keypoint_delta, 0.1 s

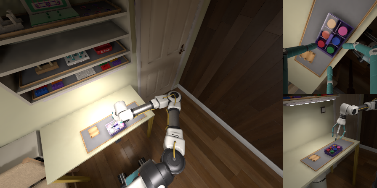R -225 931 396, -29 95 5, 53 21 -82, 77, tips 0 -46 200, 39 23 199, -39 23 200. Camera 1112, 0 80 60, 100 0 0

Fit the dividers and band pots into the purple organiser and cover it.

done
